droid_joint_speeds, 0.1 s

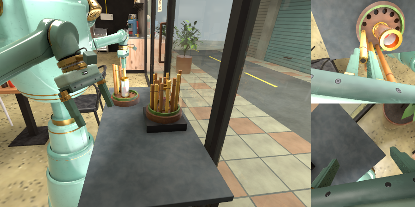R joints 33 42 -40 128 82 -126 98, 416 -216 333, 40 0 -91, 0 -100 0, 110. L joints -45 15 67 122 97 -130 19, 31 547 249, 0 0 -100, 19 -98 0, 16. Torso joints 495. Base. Camera 721 -544 567, -33 84 -44, 93 38 3

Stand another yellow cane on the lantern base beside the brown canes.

[0.00, 0.00, 0.00, 0.00, 0.00, 0.00, 0.00, 0.00, 0.06, -0.03, -0.03, -0.05, -0.10, 0.04, -0.08, 1.00, 0.000, 0.000, 0.000, 0.00]
